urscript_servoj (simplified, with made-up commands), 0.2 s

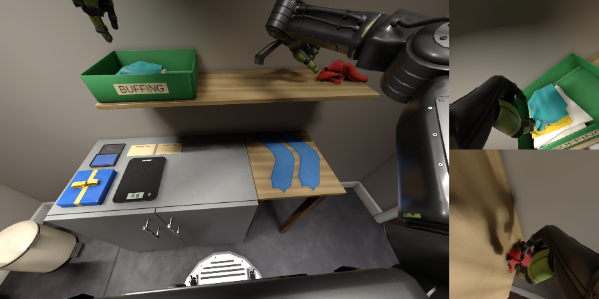R joints 118 23 -115 60 57 -96 27, 628 -353 1186, -23 -75 -62, 96 -29 0, 12, tips 15 28 124, 16 66 125, 7 43 73, -10 40 65, -21 39 59. L joints 121 40 -78 84 72 -90 41, 568 226 1306, 24 7 -97, -97 -1 -25, 24, tips 15 -19 124, 15 -74 125, 6 -43 74, -10 -40 66, -21 -39 60. Torso joints 412. Base. Camera 103 -6 1379, 66 -5 -75, -8 -100 0
right: servoj([2.0517, 0.4025, -2.0017, 1.0552, 1.0005, -1.6686, 0.4659])
right: rq_move(224)
right: set_thumb([0.015, 0.028, 0.124])
right: set_index([0.016, 0.066, 0.125])
right: set_middle([0.007, 0.043, 0.073])
right: set_ring([-0.010, 0.040, 0.065])
right: set_little([-0.021, 0.039, 0.059])
left: servoj([2.1099, 0.6990, -1.3542, 1.4633, 1.2546, -1.5659, 0.7087])
left: rq_move(190)
left: set_thumb([0.015, -0.019, 0.124])
left: set_index([0.015, -0.074, 0.125])
left: set_middle([0.006, -0.043, 0.074])
left: set_ring([-0.010, -0.040, 0.066])
left: set_little([-0.021, -0.039, 0.060])
set_torso([0.412])
set_base([0.000, 0.000, 0.0000])

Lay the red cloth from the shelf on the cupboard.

right: servoj([2.0601, 0.4183, -2.0294, 1.0854, 1.0149, -1.6660, 0.4912])
right: rq_move(235)
right: set_thumb([0.015, 0.032, 0.123])
right: set_index([0.016, 0.062, 0.124])
right: set_middle([0.007, 0.043, 0.072])
right: set_ring([-0.010, 0.040, 0.064])
right: set_little([-0.021, 0.039, 0.058])
left: servoj([2.1082, 0.7008, -1.3545, 1.4671, 1.2539, -1.5650, 0.7107])
left: set_thumb([0.015, -0.020, 0.124])
left: set_ring([-0.010, -0.040, 0.067])
set_torso([0.413])
